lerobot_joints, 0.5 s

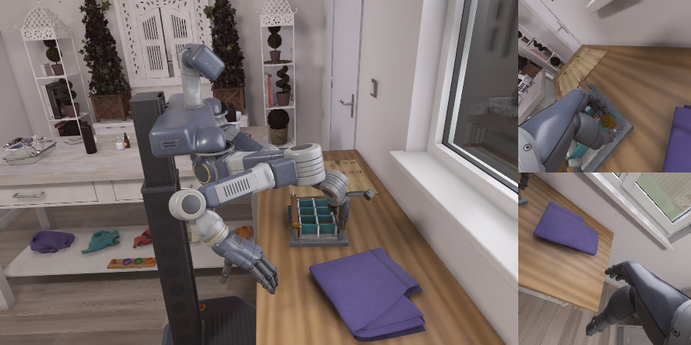R joints 44 102 89 111 -76 -115 -135, 140 -527 202, 0 0 -100, 96 -27 0, 96, tips 15 -12 123, 21 106 124, 4 106 125, -13 107 122, -28 104 102. L joints -50 78 -34 12 -2 -107 115, 500 -164 94, 2 4 -100, -46 -89 -5, 30, tips 15 -24 124, 24 -69 125, 6 -69 125, -10 -40 66, -21 -39 59. Torso joints 530. Base. Camera 113 -1178 755, 10 91 -40, 99 -13 -5
{"right_j1.pos": 44.4, "right_j2.pos": 101.6, "right_j3.pos": 88.9, "right_j4.pos": 111.1, "right_j5.pos": -75.9, "right_j6.pos": -114.7, "right_j7.pos": -134.8, "right_grip.pos": 100, "right_thumb_x.pos": 15.0, "right_thumb_y.pos": -12.0, "right_thumb_z.pos": 123.1, "right_index_x.pos": 21.1, "right_index_y.pos": 105.7, "right_index_z.pos": 124.2, "right_middle_x.pos": 4.0, "right_middle_y.pos": 106.3, "right_middle_z.pos": 125.3, "right_ring_x.pos": -12.5, "right_ring_y.pos": 106.7, "right_ring_z.pos": 121.6, "right_little_x.pos": -28.1, "right_little_y.pos": 104.4, "right_little_z.pos": 102.2, "left_j1.pos": -50.4, "left_j2.pos": 78.0, "left_j3.pos": -34.1, "left_j4.pos": 11.8, "left_j5.pos": -2.0, "left_j6.pos": -106.6, "left_j7.pos": 114.8, "left_grip.pos": 31, "left_thumb_x.pos": 14.9, "left_thumb_y.pos": -24.0, "left_thumb_z.pos": 124.3, "left_index_x.pos": 23.6, "left_index_y.pos": -69.2, "left_index_z.pos": 125.3, "left_middle_x.pos": 6.0, "left_middle_y.pos": -69.1, "left_middle_z.pos": 124.9, "left_ring_x.pos": -9.7, "left_ring_y.pos": -40.1, "left_ring_z.pos": 65.9, "left_little_x.pos": -21.4, "left_little_y.pos": -39.0, "left_little_z.pos": 59.2, "t1.pos": 529.7, "forward.pos": 0.0, "left.pos": 0.0, "turn_left.pos": 0.0}

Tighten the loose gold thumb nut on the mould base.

{"right_j1.pos": 44.4, "right_j2.pos": 101.6, "right_j3.pos": 88.8, "right_j4.pos": 111.2, "right_j5.pos": -75.9, "right_j6.pos": -114.8, "right_j7.pos": -134.9, "right_grip.pos": 100, "right_thumb_x.pos": 14.9, "right_thumb_y.pos": -12.0, "right_thumb_z.pos": 123.1, "right_index_x.pos": 21.1, "right_index_y.pos": 105.6, "right_index_z.pos": 124.3, "right_middle_x.pos": 3.9, "right_middle_y.pos": 106.3, "right_middle_z.pos": 125.3, "right_ring_x.pos": -12.6, "right_ring_y.pos": 106.7, "right_ring_z.pos": 121.6, "right_little_x.pos": -28.2, "right_little_y.pos": 104.3, "right_little_z.pos": 102.2, "left_j1.pos": -41.2, "left_j2.pos": 65.8, "left_j3.pos": -38.9, "left_j4.pos": 41.0, "left_j5.pos": -4.1, "left_j6.pos": -108.6, "left_j7.pos": 99.0, "left_grip.pos": 15, "left_thumb_x.pos": 16.1, "left_thumb_y.pos": -37.5, "left_thumb_z.pos": 122.6, "left_index_x.pos": 22.7, "left_index_y.pos": -60.5, "left_index_z.pos": 124.4, "left_middle_x.pos": 6.3, "left_middle_y.pos": -62.2, "left_middle_z.pos": 124.0, "left_ring_x.pos": -9.7, "left_ring_y.pos": -40.0, "left_ring_z.pos": 65.8, "left_little_x.pos": -21.2, "left_little_y.pos": -39.1, "left_little_z.pos": 59.3, "t1.pos": 529.7, "forward.pos": 0.0, "left.pos": 0.0, "turn_left.pos": 0.0}
